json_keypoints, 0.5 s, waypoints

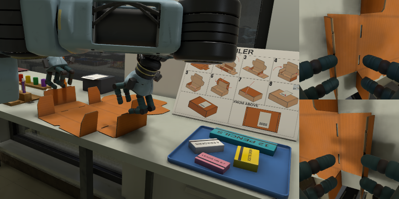R 421 -168 929, 3 43 -90, -6 -90 -43, 31, tips 19 -25 109, 19 22 108, -19 23 108, -19 -25 109. L 446 176 929, -3 -43 -90, -6 -90 43, 30, tips 19 24 109, 19 -22 108, -19 -22 108, -19 25 109. Base. Camera -158 -618 1174, 81 52 -27, 55 -83 5
{"right": {"points": [416.9, -219.3, 1037.1, 422.0, -144.6, 939.9, 419.1, -190.4, 917.9], "thumb": [18.6, -24.6, 109.3], "index": [18.6, 22.5, 108.2], "middle": [-18.6, 22.5, 108.1], "ring": [-18.6, -24.9, 109.3]}, "left": {"points": [449.2, 228.0, 1037.2, 444.6, 153.3, 940.0, 447.6, 198.6, 918.1], "thumb": [18.6, 24.5, 109.1], "index": [18.6, -22.2, 108.5], "middle": [-18.6, -22.2, 108.4], "ring": [-18.6, 24.7, 109.2]}, "base": [0.0, 0.0, 0.000]}

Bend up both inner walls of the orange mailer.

{"right": {"points": [414.6, -260.9, 1005.9, 418.0, -200.2, 899.0, 414.5, -252.1, 883.2], "thumb": [18.6, -24.7, 109.3], "index": [18.6, 26.0, 109.7], "middle": [-18.6, 25.8, 109.5]}, "left": {"points": [453.1, 269.1, 1005.7, 448.7, 207.9, 899.0, 452.1, 260.0, 882.9], "thumb": [18.6, 24.6, 109.2], "index": [18.6, -26.0, 110.2], "middle": [-18.6, -25.9, 110.1], "ring": [-18.6, 24.9, 109.3]}, "base": [-0.1, 0.1, 0.000]}
